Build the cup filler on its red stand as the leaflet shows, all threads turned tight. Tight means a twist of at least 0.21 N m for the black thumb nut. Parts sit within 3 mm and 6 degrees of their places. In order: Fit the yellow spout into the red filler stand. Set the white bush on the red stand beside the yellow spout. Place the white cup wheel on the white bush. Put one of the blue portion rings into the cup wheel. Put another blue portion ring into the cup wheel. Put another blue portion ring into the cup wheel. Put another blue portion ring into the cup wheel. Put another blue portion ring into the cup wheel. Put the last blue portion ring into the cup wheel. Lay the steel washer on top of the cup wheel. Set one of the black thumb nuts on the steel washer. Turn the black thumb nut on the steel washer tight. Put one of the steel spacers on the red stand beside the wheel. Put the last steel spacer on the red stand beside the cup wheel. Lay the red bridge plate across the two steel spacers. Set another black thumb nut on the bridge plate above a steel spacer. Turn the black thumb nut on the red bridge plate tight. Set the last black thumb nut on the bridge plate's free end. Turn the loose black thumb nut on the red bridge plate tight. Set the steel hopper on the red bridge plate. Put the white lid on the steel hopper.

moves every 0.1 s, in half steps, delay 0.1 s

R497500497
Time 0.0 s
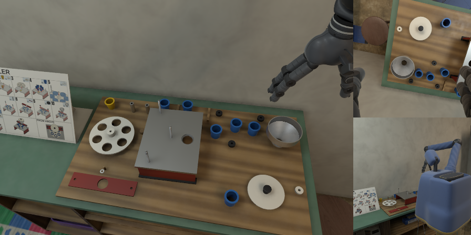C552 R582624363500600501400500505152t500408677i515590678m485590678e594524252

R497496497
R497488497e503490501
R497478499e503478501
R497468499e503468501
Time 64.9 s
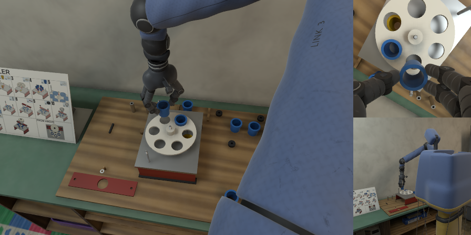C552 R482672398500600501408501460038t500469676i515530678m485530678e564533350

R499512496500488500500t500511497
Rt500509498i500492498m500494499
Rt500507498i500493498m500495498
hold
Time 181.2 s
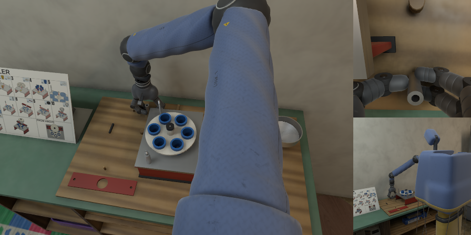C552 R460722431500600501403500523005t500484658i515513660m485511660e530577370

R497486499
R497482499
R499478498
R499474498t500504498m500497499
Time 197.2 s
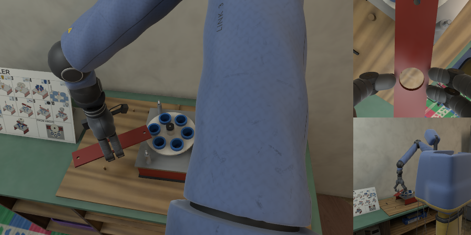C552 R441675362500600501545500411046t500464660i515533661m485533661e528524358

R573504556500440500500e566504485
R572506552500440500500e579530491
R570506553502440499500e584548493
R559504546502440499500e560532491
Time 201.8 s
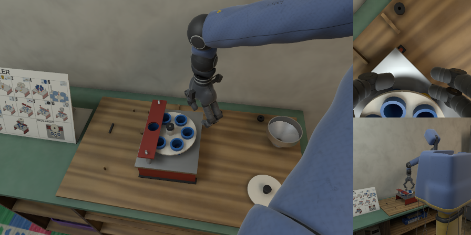C552 R518688398500600500551500414053t500462662i515537664m485537664e593553337

R590534525501554497500
R590536525501554497500
R591534527502552499500
R595536526502554499500e528532476
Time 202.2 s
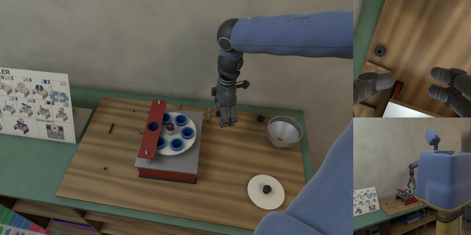C552 R540696404501600500512500401053t500462662i515537664m485537664e602562330

R595536526502554499500e521524480
R593536526502554499500e518528484
R592534524501554497500
R590532525501554497500
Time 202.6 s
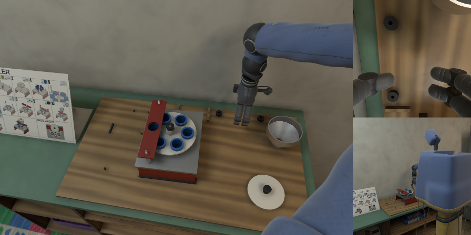C552 R561704410500600500472500404053t500462662i515537664m485537664e607569325

R581532522502554499500
R569526519502552499500
R552520512501542497500
R533512510501530497500
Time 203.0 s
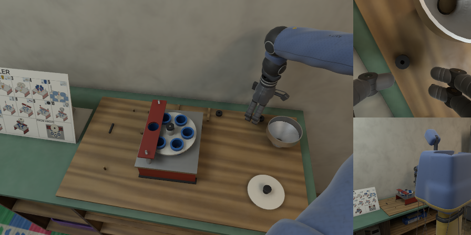C552 R579711415500600500436500423053t500462662i515537664m485537664e610576323

R516506503502514499500
R504500499502504499500
hold
hold
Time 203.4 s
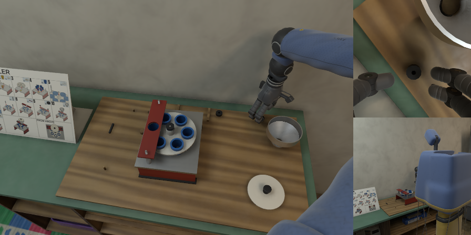C552 R584713417500600500426500433053t500462662i515537664m485537664e611578322

R497500499
hold
hold
R497498499
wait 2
R497500499
hold
Rt500505496i500495496m500495496
hold
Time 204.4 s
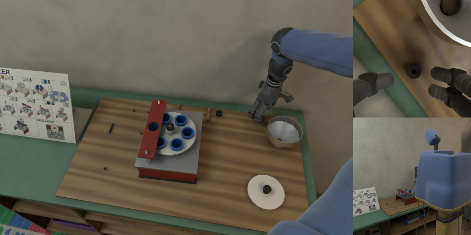C552 R584713417501600501426501433053t500462662i515537664m485537664e611578322

hold
Ri500497499m500497499
Ri500495500m500495500
Rt500501500
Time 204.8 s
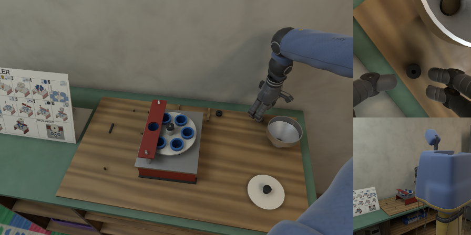C552 R584713417501600501426501433043t500466658i515532660m485532660e611578322

Rt500502501i500497500m500497500
Rt500503500
R497508499t500505499i500498499m500498499
R497520499t500501499i500499499m500499499
R497532497t500501500i500500499m500500499e491512511
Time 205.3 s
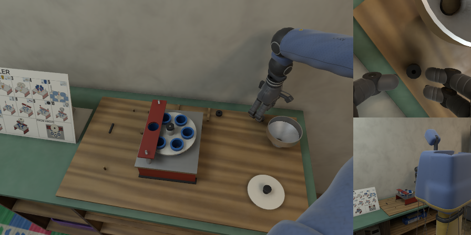C552 R584713417501600501426501433036t500469658i515528660m485528660e610578322

R497540497i500501500m500501500
R497536497
R499528498
R499516498
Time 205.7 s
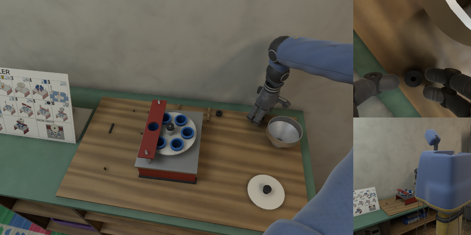C552 R584721417501600500426501433035t500470658i515528660m485528659e609582324

hold
hold
hold
hold
Rt500505500i500496500m500496500
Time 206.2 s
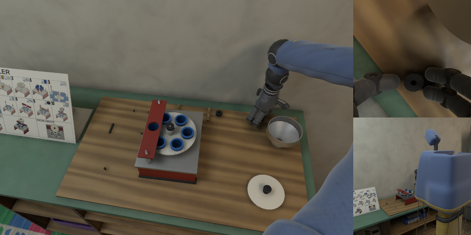C552 R584723417501600501426501433035t500470658i515528660m485528660e609583325

Ri500491500m500491500
Rt500505500i500496500m500496500
Rt500503500i500495500m500496500
Rt500502500i500496500m500496500
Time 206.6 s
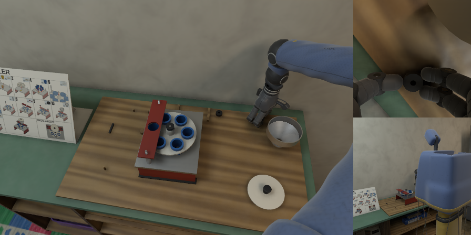C552 R584723417501600501426501433025t500475658i515522660m485522660e609583325

Rt500502500
Rt500499500i500501500m500501500
Rt500503498i500497499m500499499
Rt500508495i500494496m500495497
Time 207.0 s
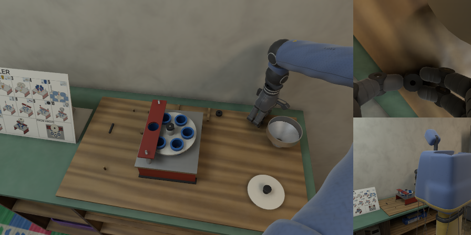C552 R584723417501600501426501433022t500476659i515521660m485520660e609583325

Rt500511494i500490495m500491496
hold
Rt500507498i500493498m500494498
Rt500506498
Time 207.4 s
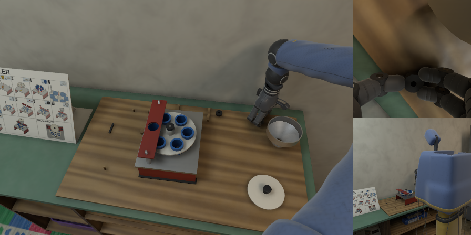C552 R584723417501600501426501433017t500479656i515519659m485518658e609583325

R497496499t500506499
R497492499t500505498i500495498m500495498
R499486498t500504499m500496499
R499482496i500496498m500497499
